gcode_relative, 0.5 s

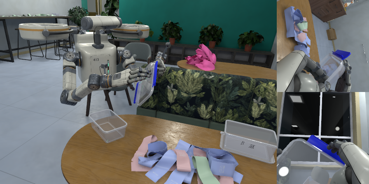R 552 73 263, 17 90 -40, 63 21 75, 96, tips 15 -29 113, 21 122 114, 4 122 115, -13 124 111, -29 119 90. L 487 147 303, 28 -96 10, -88 -21 42, 0, tips 17 -40 124, 20 -53 126, 6 -50 125, -12 -46 121, -28 -49 110. Camera 1313 -322 566, -83 41 -39, 43 90 4

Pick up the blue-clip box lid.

T1 G91 G1 X3.2 Y9.1 Z-5.6
T1 M100 (thumb) -0.2 2.6 1.7
T1 M100 (index) 0.1 -5.2 4.1
T1 M100 (middle) 0.0 -6.2 4.1
T1 M100 (ring) 0.1 -7.3 5.3
T1 M100 (little) 1.2 -5.8 4.5
T2 G91 G1 X0.0 Y0.1 Z0.0
